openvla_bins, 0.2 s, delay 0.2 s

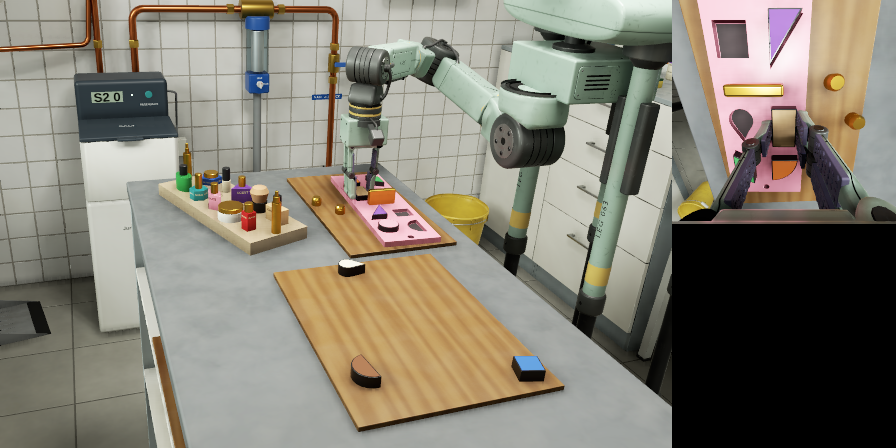R 50 -76 1405, -4 91 41, -96 8 -28, 29. Base. Camera 545, 5 -91 -41

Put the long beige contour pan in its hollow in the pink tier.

128 128 128 128 128 128 94 128 128 128
